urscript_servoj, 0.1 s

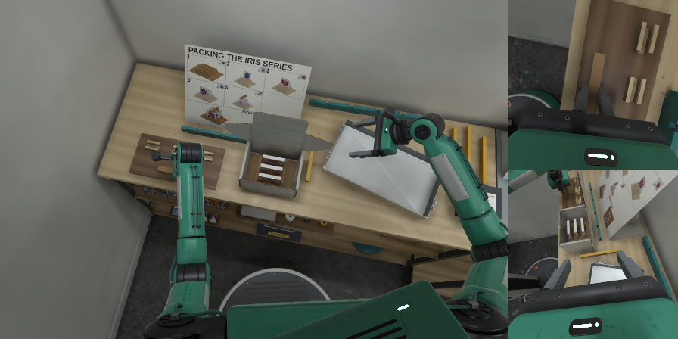R joints 27 42 -27 99 83 -73 -50, 596 -215 255, 18 69 -70, 97 -24 1, 90. L joints 17 4 1 78 -16 -90 74, 595 361 28, 7 34 -94, 97 -23 -1, 19. Torso joints 827. Base. Camera 163 126 1270, 33 -3 -94, -4 -100 2
servoj([0.4798, 0.7276, -0.4732, 1.7345, 1.4442, -1.2790, -0.8657]) # right
rq_move(47) # right
servoj([0.2994, 0.0691, 0.0152, 1.3608, -0.2843, -1.5732, 1.2897]) # left
rq_move(211) # left
set_torso([0.827])
set_base([0.000, 0.000, 0.0000])

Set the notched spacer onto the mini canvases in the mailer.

servoj([0.2989, 0.0690, 0.0132, 1.3923, -0.2840, -1.6012, 1.2744]) # left
rq_move(224) # left
set_base([0.000, 0.000, -0.0003])
